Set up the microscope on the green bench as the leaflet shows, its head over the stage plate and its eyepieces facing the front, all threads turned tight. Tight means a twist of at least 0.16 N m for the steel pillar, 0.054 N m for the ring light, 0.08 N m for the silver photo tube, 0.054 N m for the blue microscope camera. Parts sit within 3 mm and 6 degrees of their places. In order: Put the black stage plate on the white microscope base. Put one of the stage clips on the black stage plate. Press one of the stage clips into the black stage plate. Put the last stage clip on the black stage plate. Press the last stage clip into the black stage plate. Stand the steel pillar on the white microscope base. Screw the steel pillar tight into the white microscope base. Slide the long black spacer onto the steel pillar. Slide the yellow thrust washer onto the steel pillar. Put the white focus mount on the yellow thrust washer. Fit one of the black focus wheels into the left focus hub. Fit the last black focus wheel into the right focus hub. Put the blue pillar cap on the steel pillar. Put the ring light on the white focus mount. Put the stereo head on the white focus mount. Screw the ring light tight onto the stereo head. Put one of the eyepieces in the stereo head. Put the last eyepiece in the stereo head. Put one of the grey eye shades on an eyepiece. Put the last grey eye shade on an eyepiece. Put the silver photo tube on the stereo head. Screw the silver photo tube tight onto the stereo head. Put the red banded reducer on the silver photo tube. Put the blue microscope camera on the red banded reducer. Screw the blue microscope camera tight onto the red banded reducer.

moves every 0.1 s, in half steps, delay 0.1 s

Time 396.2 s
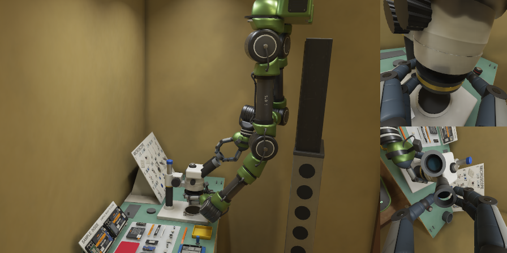C513 R542630644426566513439426528031t500477644i512526646m488524646e619595713 L513678641446516583583490555071t500546645i512447647m488467647e576599584

R499508502i500470488
R496508501
R491510502
R489510501
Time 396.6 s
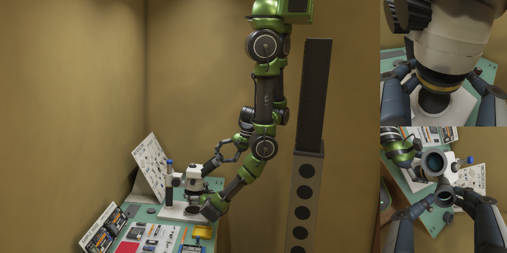C513 R541632645426566513439426528031t500476644i512525646m488524646e620595713 L513678641446516583583490555071t500546645i512447647m488467647e576599584

hold
hold
R502500501
R502500501
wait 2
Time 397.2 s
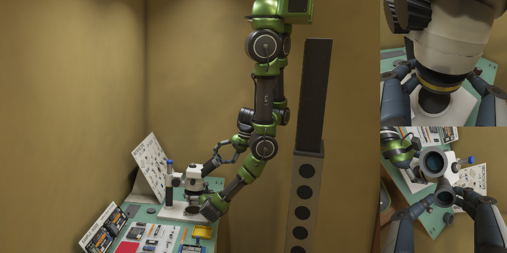C513 R540633645426566513439426528031t500476644i512525646m488524646e620595712 L513678641446516583583490555071t500546645i512447647m488467647e576599584

R496504501
R491510502
R487514500
R485516502
R483516501
